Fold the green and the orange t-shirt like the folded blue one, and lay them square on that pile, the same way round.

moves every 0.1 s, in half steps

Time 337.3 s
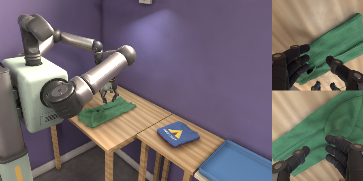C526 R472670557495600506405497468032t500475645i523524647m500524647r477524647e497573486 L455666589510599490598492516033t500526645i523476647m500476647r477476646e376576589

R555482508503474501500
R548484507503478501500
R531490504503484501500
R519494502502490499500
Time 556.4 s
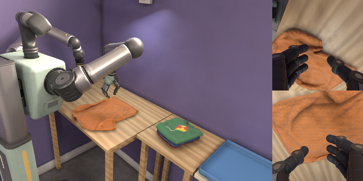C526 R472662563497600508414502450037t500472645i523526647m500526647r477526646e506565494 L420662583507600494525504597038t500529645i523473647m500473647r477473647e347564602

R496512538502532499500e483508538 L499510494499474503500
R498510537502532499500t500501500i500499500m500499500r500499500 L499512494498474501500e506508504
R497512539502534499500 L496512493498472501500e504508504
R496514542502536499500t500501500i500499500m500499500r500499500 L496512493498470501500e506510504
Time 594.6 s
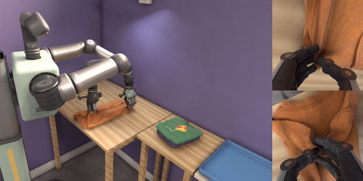C526 R447687542500600500453500588000t500496643i523501644m500512648r477501644e488585491 L504693579505600504432500573000t500507643i523494646m500489647r477493646e433591587

R488506508500502500500 L496502502
R488506508500502500500 Le504498494
R487506509500504500500 L496502500
R487504509 L496500500
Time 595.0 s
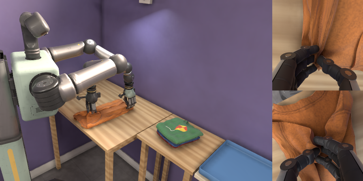C526 R444688545500600500455500589000t500496643i523501644m500512648r477501644e486587494 L504693579505600504432500573000t500507643i523494646m500489647r477493646e433590587

R488504508503502501500 L496500502498500501500
R489504505 L498500501
R491504504500502500500 L498500501
R493502504 L497500499
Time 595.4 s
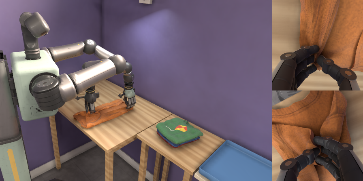C526 R442689547500600500456500590000t500496643i523501644m500512648r477501644e485588496 L504694580504600503432500573000t500507643i523494646m500489647r477493646e433591587

R495502503500502500500 L497500499
R496500500
R497500499
hold
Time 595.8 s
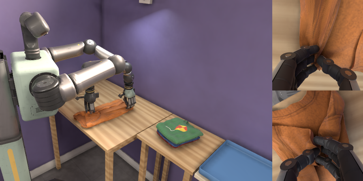C526 R441690547500600500457500590000t500496643i523501644m500512648r477501644e484588497 L504694580504600503432501573000t500507643i523494646m500489647r477493646e433591587

hold
hold
hold
hold
R501498497
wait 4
Rt500507497i500500501m500488496r500501500 Lm500505499
Rt500501499i500504502m500492497r500504501 Lt500501500i500498500m500503499r500499500
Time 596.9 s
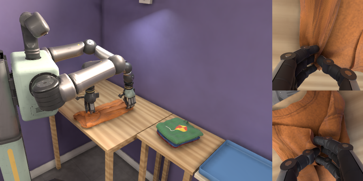C526 R441690547500600500457500590000t500496643i523502644m500512648r477501644e484588496 L504694580504600503432501573000t500507643i523494646m500489647r477493646e433591587

R497500499t500494501i500508503m500497498r500508502 L497498499t500504502i500496501m500501500r500497501
Rt500492502i500509502m500498498r500509502 Lt500505502r500496501
Rt500492502 Lt500505502
Rt500494502
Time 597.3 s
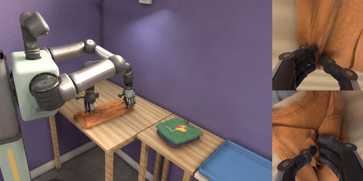C526 R441690547500600500457500590004t500489645i523510646m500510647r477510646e484588497 L503694580504600503432501573004t500511645i523491647m500489647r477490647e432591587

Rt500495501i500503501m500502500r500504501 Lt500504500i500496500m500498500r500497500
R500500500t500497500i500503500m500503500r500503500 L497500499
R498502501t500497500i500503500m500504500r500504500 L496500502
R496502502t500497500i500504500m500505500r500504500 L495500503t500503500i500496500m500497500r500497500
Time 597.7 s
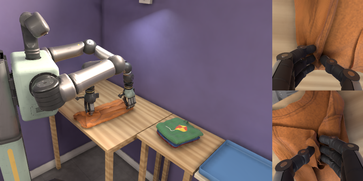C526 R441690548500600500457500590011t500485645i523513646m500513647r477513646e484589497 L503694581504600503432501573009t500514645i523488646m500488647r477488647e432591587

R496502504i500503500m500503500r500503500
R496502504t500495500i500505500m500505500r500505500 L496498502t500504500i500496500m500495500r500495500
R496500504t500497500i500503500m500502500r500502500 L495498503t500502500i500498500m500497500r500497500
R496500504t500495500i500505500m500505500r500505500 L493498504t500505500i500495500m500495500r500495500
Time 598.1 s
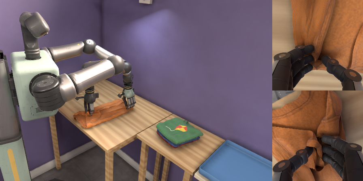C526 R440691549500600500457500590018t500481645i523517647m500517647r477517646e483589498 L502694581504600503432501573016t500517645i523484646m500484647r477484647e432591588

R496500504t500498500i500502500m500502500r500502500 L495498503t500502500i500498500m500498500r500498500
R496500504t500495500i500505500m500505500r500505500 L495498503t500505500i500495500m500495500r500495500
R496500506t500495500i500505500m500505500r500505500 L495498503t500505500i500496500
R496500506 L493498504t500504500
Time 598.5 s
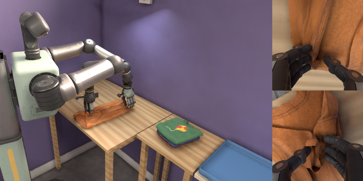C526 R440691551500600500457500590028t500477645i523522647m500522647r477522647e482590499 L501694583504600503432501573025t500522645i523479646m500479647r477479647e431591589

R494498505t500498500i500501500m500502500r500501500 L491498504t500502500
R492498506t500498500i500502500m500502500r500502500e492492506 L491498504t500502500i500499500m500499500r500499500
R493496508e492494506 L491496504t500501500i500499500
R496496509 L492496506
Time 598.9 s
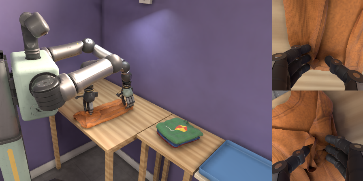C526 R438691553500600500457500590032t500474645i523524647m500524647r477524647e480589501 L500694584505600503432501573028t500524645i523478646m500478647r477478647e429590591

R496496506t500499500m500501500 L492496506t500501500i500499500m500499500r500499500
R497496504 L493496504
R499494503 L494494501
R503492501 L496490500
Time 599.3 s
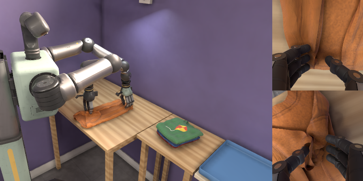C526 R438690554500600500457500590033t500474645i523525647m500525647r477525647e479589501 L498693585504600503432501573030t500525645i523477646m500477647r477477647e428589592

R504486498 L496484500
R503482496500498500500 L496480500501502502500
R503478496500496500500 L495474498
R505474497500496500500 L495468498500502500500
